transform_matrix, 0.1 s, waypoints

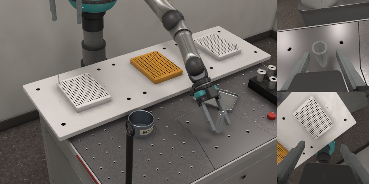R 430 45 298, 0 0 -100, 0 -100 0, 80. L 515 624 -2, 56 52 -65, 67 -74 0, 58. Camera 1587 514 885, -80 -14 -59, -20 98 3
right matrix: 1.000 0.000 0.002 0.430 0.000 -1.000 0.001 0.045 0.002 -0.001 -1.000 0.298; gripper: 0.080
left matrix: 0.479 0.673 0.563 0.515 0.433 -0.739 0.516 0.624 0.764 -0.004 -0.646 -0.002; gripper: 0.058

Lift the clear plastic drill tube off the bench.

right matrix: 1.000 0.000 0.001 0.430 0.000 -1.000 0.001 0.046 0.001 -0.001 -1.000 0.298
left matrix: 0.470 0.681 0.561 0.517 0.432 -0.732 0.527 0.626 0.770 -0.005 -0.638 -0.005
